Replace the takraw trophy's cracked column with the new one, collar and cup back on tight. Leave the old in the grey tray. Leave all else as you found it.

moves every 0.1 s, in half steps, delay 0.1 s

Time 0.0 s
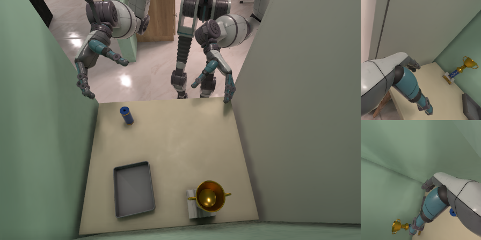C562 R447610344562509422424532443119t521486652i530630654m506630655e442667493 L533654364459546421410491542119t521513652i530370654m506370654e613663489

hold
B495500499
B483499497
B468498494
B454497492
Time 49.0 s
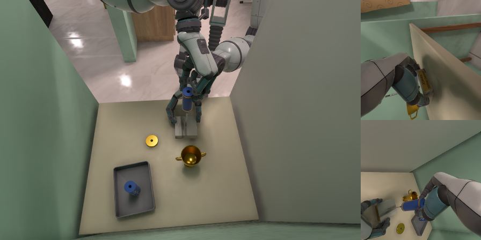C562 R511618336470592473563498423017t521531653i523580654m509556579e405563419 L508673343504548412600500505081t520492653i529389655m505394654e609670469

R501528498
R500522498
R500524498
R500532498e500512502
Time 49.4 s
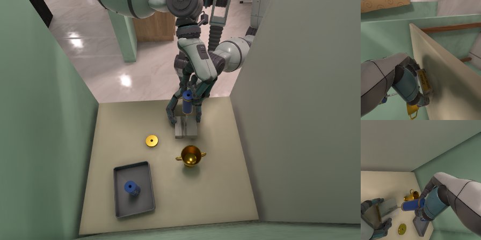C562 R511623336471592473563498423017t521531653i523580654m509556579e406566419 L508673343504548412600500505081t520492653i529389655m505394654e609670469

R500550498e500522502
R500566498e503534503
R500582500e503546505
R500580498e505544505
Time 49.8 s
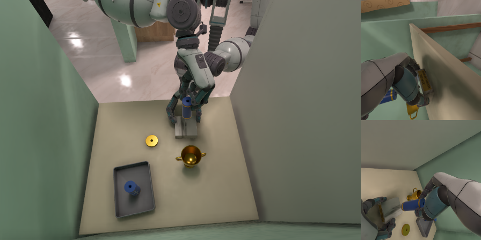C562 R511633336471592473563498423017t521531653i523580654m509556579e406571419 L508673343504548412600500505081t520492653i529388655m505393654e609670469

R500578500e505544505
R498568500e505538505
R498550499
R500532498
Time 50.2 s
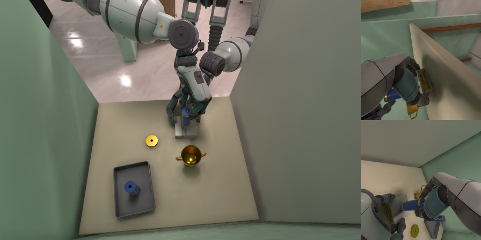C562 R511648336471592473563498423017t521531653i523580654m509556579e408579420 L508673343504548412600500505081t520492653i529388655m505393654e609670469

R498518499
hold
Rt504523494
hold
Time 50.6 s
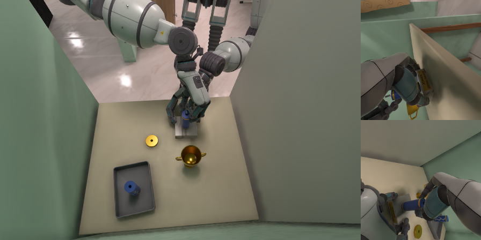C562 R511652336471592473563497423017t521531653i523580654m509556579e408582420 L508673343504548412600500505081t520492653i529388655m505394654e609670468

Rt503517496i503483496
R498502499t501506499i501494499
Rt500499500i500500499
Ri500500499
Rt500499500i500500499
R500500498t500499500i499500500
Rt500497500i500502500
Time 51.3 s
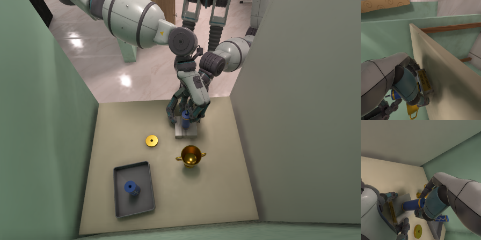C562 R511652336471592473563498423020t521529653i523583654m509556579e408582420 L508673343504548412600500505081t520492653i529389655m505394654e609670469

Rt500493500i499508501m500499504 Lt508469497m501511499
R500496500t500491500i498513500m500500507
R500474500t500490500i499512500m500500507
R500448498t500490500i500510500m500500507
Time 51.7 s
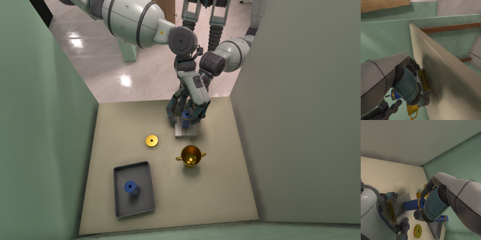C562 R511651336471592473563498423033t521521653i521594655m509555584e408582420 L508673343504548412600500505081t520493653i529389655m505394654e609670468

R492424494501502498500t500490500i500510500m500499506e487454499
R481426490504506493500t500490500i500510500m500499505e483454504
R456472480507514488500t500489500i500511500e475482516
R433532471512522481500t500492500i500509500e470520530
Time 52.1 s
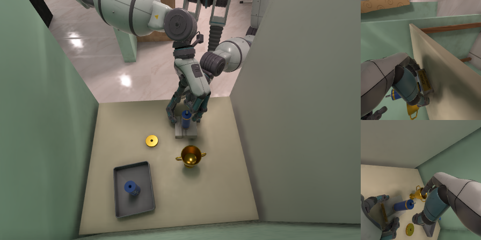C562 R509637335473593475561497421052t521509653i521607655m509554592e405574420 L508673343504548412600500505081t521492653i529389655m505394654e609669468

R422568466513526478500i500505500e470540536
R419572462511526479500e474542535
R423576465511524479500e480542534
R423574465511524479500e483538531
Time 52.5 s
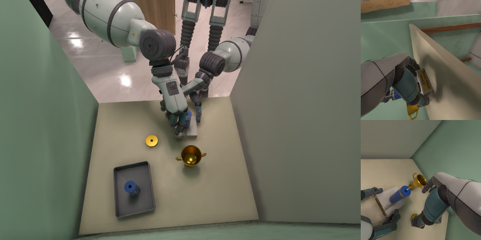C562 R493650328484598488545497411061t521503653i521613655m509554592e400580426 L508673343504548412600500505081t521493653i528389655m505394654e609670468

R428570468509524479500e486534528
R431568472508522482500e489532523
R445554477506518484500e492526518
R461540483505514488500e497520511
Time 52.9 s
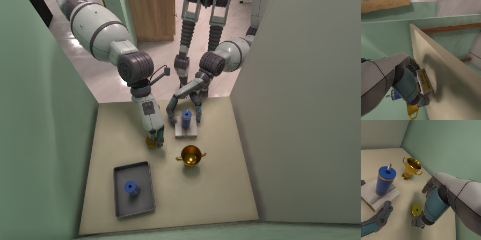C562 R479664322496600497530498405061t521502653i521613655m509554592e397587432 L508673343504548412600500505081t521493653i529389655m505394654e609669468

R479520491e499510506
R493508496500502498500e500504502
hold
hold
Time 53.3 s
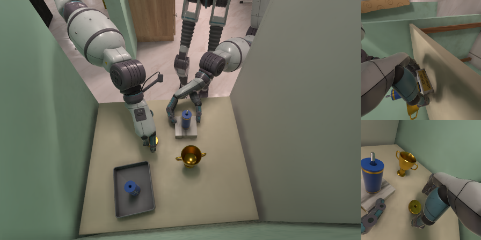C562 R476668321501600499525499403061t521502653i521613655m509554592e397589433 L508673343504548412600500505081t521493653i529389655m505394654e609669468

R500512498t500502500i500499500
R500522498t500505500i500495500
R500532498t500509500i500492500
R499532496t500510500i500490500
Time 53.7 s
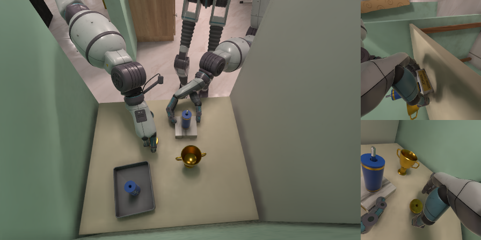C562 R476671321501600499525499403056t521506653i521610655m509554592e397591434 L508673343504548412600500505081t521493653i529389655m505394654e609670468

R500532498t500511500i500490500
R502528500t500510500i500489500
R500522500t500510500i500489500
R500514498t500509500i501489500
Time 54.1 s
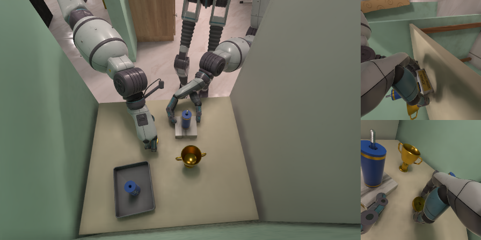C562 R476677321501600499525499403036t521519653i521596655m509554592e399594434 L508673343504548412600500505081t521493653i529389655m505394654e609670468

R498510499t500509500i500495500
Rt500510500i500499500
Rt500502499i500497499
Rt501504499i501492499m500500497
R500504498t501507498i502489498m500499496
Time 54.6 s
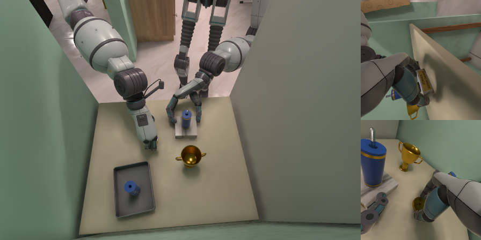C562 R476677321501600500525499403031t521522654i522591655m509554592e399594433 L508673343504548412600500505081t521493653i529389655m505394654e609669468

R500494500i501491499m500500496
R502470500t501511499i501491499m500500496e490480500
R504442501498496500500m500500496
R520420507500488500500m500500496
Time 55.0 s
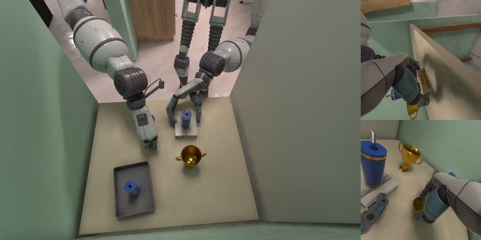C562 R476675321501600499525499403030t521521653i522588655m509554587e398593433 L508673343504548412600500505081t521493653i529389655m505394654e609670468

R539412517500478500500i501490498m500500496 Lt506468497i500523499
R555408522500470500500e493448487
R560410524502464500500t500509499m500500496e496444484
R562412526502462500500e502448481
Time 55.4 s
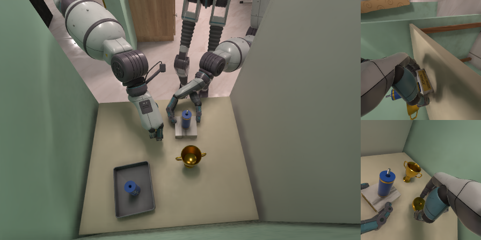C562 R483657324500600498539498408029t522522653i522589655m509554582e396584432 L508673343504548412600500505081t521493653i529389655m505394654e609670468

R562414526502462500500e503454481
R564418527502462500500m500502499
R566426527502462500500
R566446527502462500500
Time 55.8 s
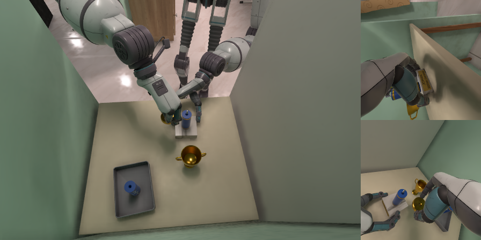C562 R496640329500600498562498421030t521521653i522588655m509555579e396575429 L508673343504548412600500505081t520493653i529389655m505394654e609670468

R562470524504466499500
R548498519504472499500
R534518512502480500500
R516520506502488500500
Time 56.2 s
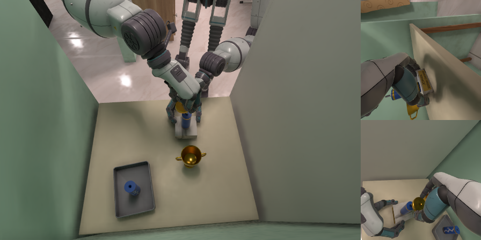C562 R508632335501600499579499438031t521521653i522588655m509556579e400572424 L508673343504548412600500505081t520493653i529389655m505394654e609670468

hold
R502500500
hold
hold
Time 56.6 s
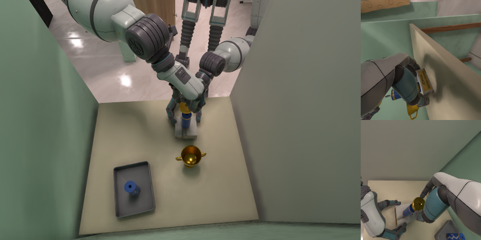C562 R510634336501600500582499442031t521521653i522588655m509556579e401574423 L508673343504548412600500505081t520493653i529389655m505394654e609670468

hold
R501512498e502498500
R503522495
R503524495
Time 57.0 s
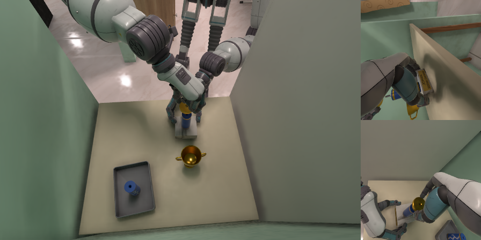C562 R510636336501600500582499442031t521521653i522588655m509556579e402574423 L508673343504548412600500505081t520493653i529389655m505394654e609670468

R501524498
R500520498
R500520498
R500520498
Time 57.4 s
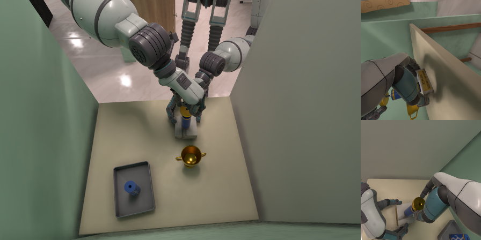C562 R511640335501600500582499442031t521522653i522589655m509556579e403576423 L508673343504548412600500505081t520493653i529389655m505394654e609669469

R500522498
R500520498
R500520500
R500514500
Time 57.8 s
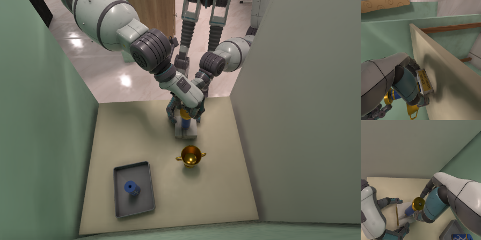C562 R511644335501600500582499442031t521522653i522588655m509556579e403578423 L508673343504548412600500505081t520493653i529389655m505394654e609669469

hold
R500502498498500500500
hold
Rt502510499
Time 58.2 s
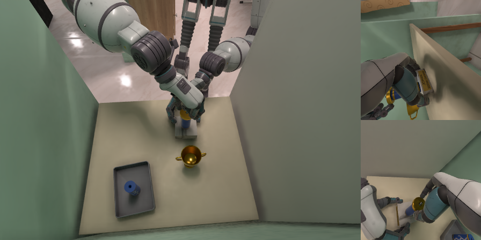C562 R511645335501600499582499442031t521521653i522588655m509556579e403579423 L508673343504548412600500505081t520493653i529389655m505394654e609669469

Rt501507499i501493499
R500500498t500502500i500498500
Rt499500500i500501500
Rt500499500
Ri500501500
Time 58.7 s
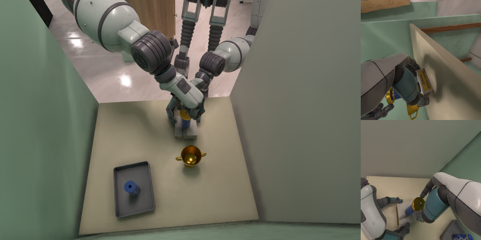C562 R511645335501600499582499442032t521520653i522590655m509556579e403579424 L508673343504548412600500505081t520493653i529389655m505394654e609669469

Rt500499500
Rt500497500i500503500
Rt500494500i499509500m500499504
R500496500t500492500i499511500m500500507
R500472498t500491500i500512500m500500507e495480497
R499448496500504500500t500490500i500510500m499500507e495468495
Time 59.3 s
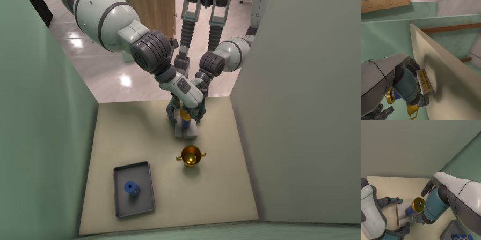C562 R511644335501600499582499442045t521513653i521601655m509555584e403579424 L508673343504548412600500505081t520493653i529389655m505394654e609669469

R501438485502516500500t500489500i500510500m499499506e498464492
R503446472502528500500t500489500i500510500m500499505
R505464464500534500500t500489500i500511500
R505480460500536500500t500492500i500509500
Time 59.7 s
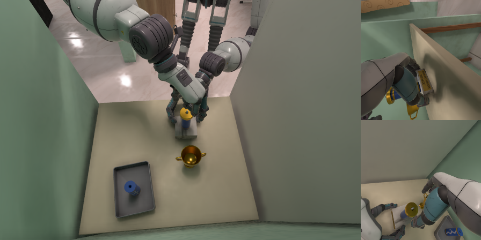C562 R511633332501600500573499432065t521499653i521614655m509554592e403572422 L508673343504548412600500505081t520493653i529389655m505394654e609670468

R503494460500538500500t500496500m500500501
R503498460500538500500t501500500 Lt508468497m500510498
R503500462498538500500t500501500e524496482
R503502462498538500500t500501500e526496479
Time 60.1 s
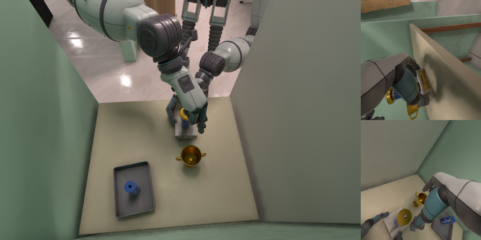C562 R512631324501600500552500415074t521494653i521622655m509554593e407571418 L508673343504548412600500505081t520493653i529389655m505394654e609670468

R505502462498538500500e530498478
R503506460500538502500
R505504460499538502500
R503512462499538502500
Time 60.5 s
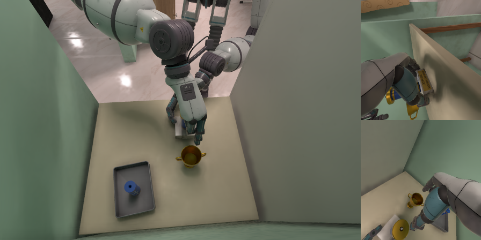C562 R512631316501600500527500404074t521494653i521622655m509554593e413571414 L508673343504548412600499505081t521493653i529389655m505394654e609669468

R505516462500538500500
R503520460500538500500e543510475
R503528462499538502500e549510473
R505534462499538502500e552514475
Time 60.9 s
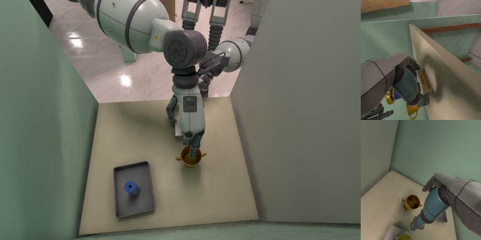C562 R513634308501600500500500400074t521494653i521622655m509554593e421573409 L508673343504548412600499505081t521493653i528389655m504394654e609669468

R505544464500538502500e556522476
R502554467500534502500e554526478
R501554471499528502500e548526484
R501548479499520502500e538524488
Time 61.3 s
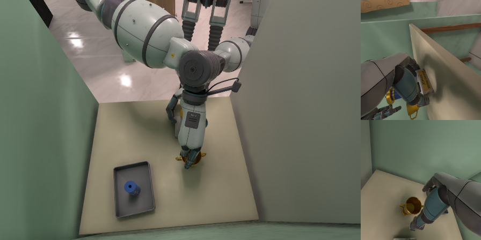C562 R514643301501600500475501403074t521494653i521622655m509554593e432577404 L508673343504548412600499505081t521493653i528389655m504394654e609670468

R501532489500512500500e523516494
R501514496
hold
hold
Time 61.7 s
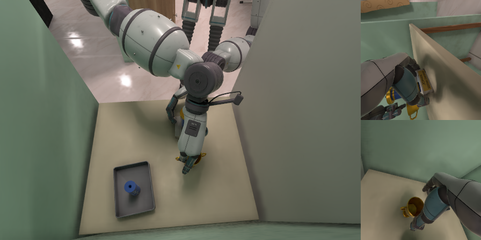C562 R514648298501600500467500406074t521494653i521622655m509554593e437580403 L508673343504548412600499505081t521493653i529389655m505394654e609669468

R500512500t500501500
R500524500500498500500t500504500i500496500
R500534500500496500500t500507500i500493500
R498536500t500510499i500491499
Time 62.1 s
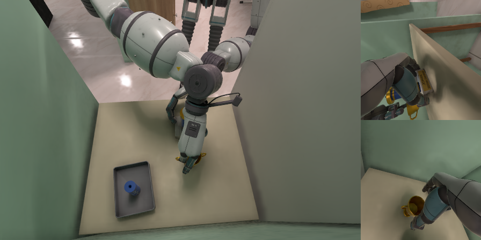C562 R514651299501600500468500405069t522497654i521618655m509554593e438581403 L508673343504548412600499505081t521493653i529389655m504394654e609669468

R498532500t500510499i500491499
R500528500t500510500i500491500
R500522500t500510500i500491500
R500516500t500511500i500490500
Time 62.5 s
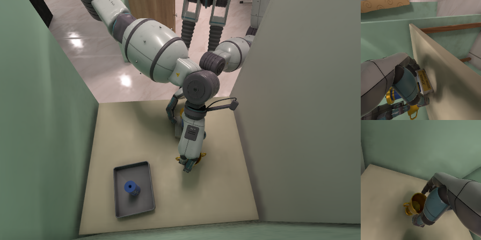C562 R514657299501600500469500405050t522510653i521606655m509554593e438585404 L508673343504548412600499505081t521493653i529389655m504394654e609669468

Rt500503500i500495500
R500502498t500506500i501493500m500500499
Rt501516498i502483498m500500496 Lt507468497i501523500m501510499
Rt502528496i504473496
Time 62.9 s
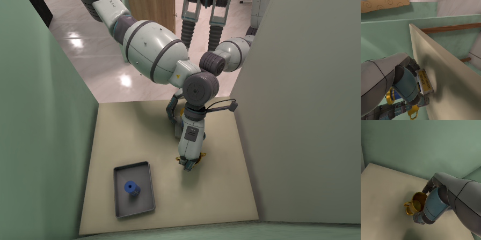C562 R514658299501600500469500405041t521516653i521599655m509554592e438586404 L508673343504548412600499505081t521493653i529389655m504394654e609669468

Rt502528495i503473495m500500496
R500496498t502531494i503470494m500500496
R500472500500498500500m500500496e493478496
R499442502500494500500i504470494m500500496e483464496
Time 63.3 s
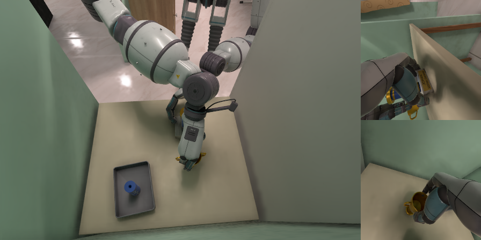C562 R514658299501600500469500405038t521518653i521598654m509555586e438586404 L508673343504548412600500505081t521492653i529389655m505394654e609669468

R498414509500484500500m500500496e467452502
R498402519500474500500e456448507
R497394523500466500500t502529495i504471495m500500496e448444513
R498394527502462500500e448446515
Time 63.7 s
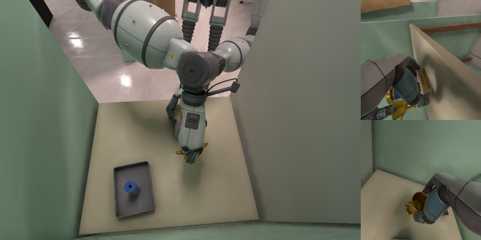C562 R513640302500600499482499402038t521518653i521598654m509555582e432577404 L508673343504548412600500505081t521492653i529389655m505394654e609669468

R496392526502460500500t503527495i504473495m500501497e450446516
R497394528502460500500e453448518
R497392528502460500500t503526496i504474496e459448518
R498394527502460500500t502526496e465450517
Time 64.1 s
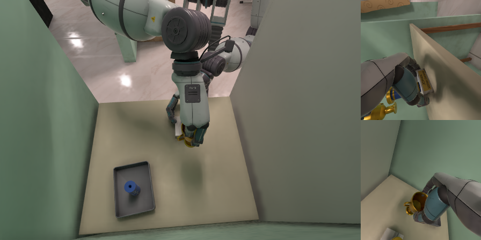C562 R513618308500600499510499401039t521518653i521598654m509556578e422566408 L508673343504548412600500505081t521492653i529389655m505394654e609670468

R498398525501460498500e469454516
R497412528501458498500t502527495i503473495e473464515
R496426526502458500500
R496448526502460500500
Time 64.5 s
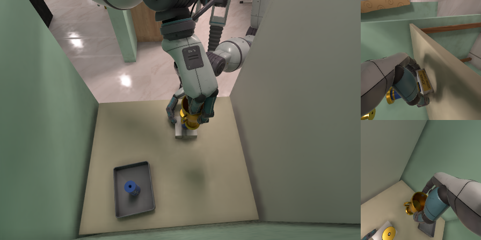C562 R512598313500600499539499408039t521518653i522598655m509556578e415556411 L508673343504548412600500505081t521492653i529389655m505394654e609670468

R496470526502460500500
R497488528502460500500
R496502526502460500500
R496514526502460500500
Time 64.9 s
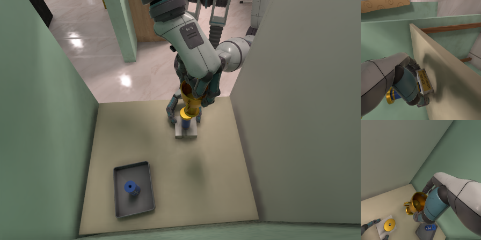C562 R512592319499600499563500422039t521518653i522598655m509556578e411555414 L508673343504548412600500505081t521492653i529389655m505394654e609669468

R498526525501458498500e490526509
R498536527504458499500
R496544526502460500500
R496550526502460500500
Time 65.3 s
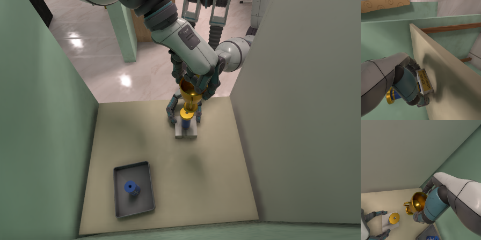C562 R511597325500600499583500444039t521518653i522598655m509556578e409560416 L508673343504548412600500505081t521492653i529389655m505394654e609669468

R496554526502460500500
R498556527502460500500
R498556525502462500500
R497552523502464500500e506530501
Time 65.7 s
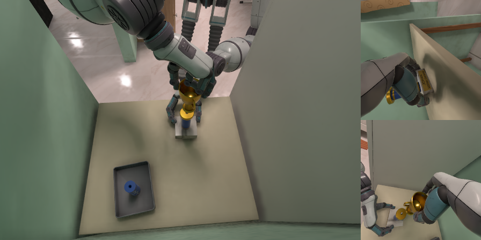C562 R511608331500600499595500470039t521518653i522598655m509556578e409569417 L508673343504548412600500505081t521492653i529389655m505394654e609669468

R497542519502470501500
R498534517502476501500
R500518508500486500500
R500508502
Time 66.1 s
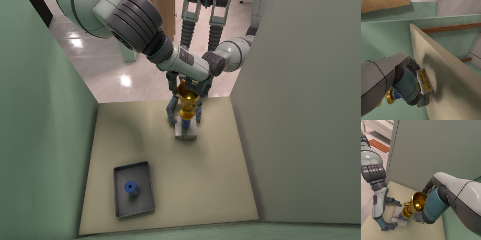C562 R510616335500600500599500490039t521518653i522598655m509556578e410575417 L508673343504548412600500505081t521492653i529389655m505394654e609669468

hold
hold
R499512496502500501500
R500520492
R501524494
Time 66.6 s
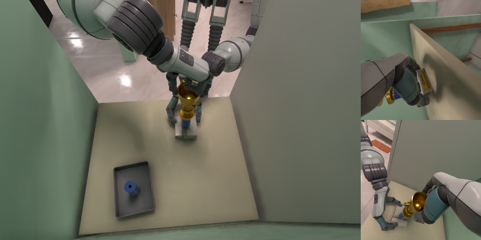C562 R510617335500600500600500491039t521518653i522598655m509556578e410575417 L508673343504548412600500505081t521492653i529389655m505394654e609669468

R501520496t503528495
R500522498
R500520500500504500500
R500512500500518500500
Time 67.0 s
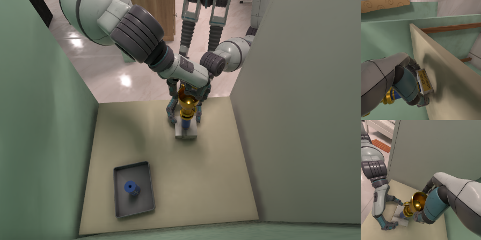C562 R510621335500600500600500491039t522518653i522598655m509556578e411578417 L508673343504548412600500505081t521492653i529389655m505394654e609669468

R498506499500536500500e473490517
R498506499500556500500
R498506499500570500500
R500506500500578500500e469500526
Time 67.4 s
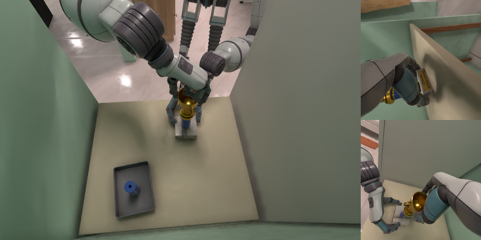C562 R510622335499600501595501468039t522518653i522598654m509556578e407576420 L508673343504548412600500505081t521492653i529388655m505394654e609670468

R500506500498580499500e487540524
R500506500498580499500e507580519
R500506500498588500500e535612510
R500506500500598502500e561620497
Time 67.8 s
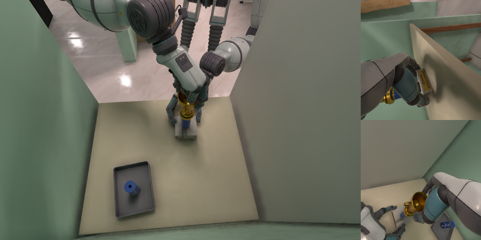C562 R510622335501600501564500423039t522518653i522598654m509556578e404583424 L508673343504548412600500505081t521492653i529389655m505394654e609669468

R500502500498592500500
R502498500499568502500
R501494498499540502500
R500490498
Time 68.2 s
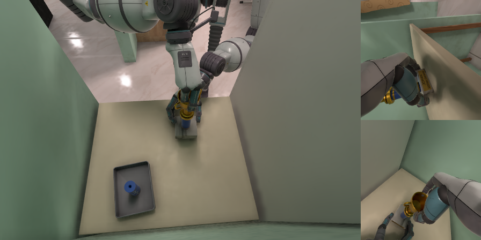C562 R510622335502600501509501400039t521518653i522598654m509556578e414599423 L508673343504548412600500505081t521492653i529389655m505394654e609670468

hold
hold
R502496500t503521497i502480497
R502500500t501507500i501493500
R500500500500502500500t500499500i500501500
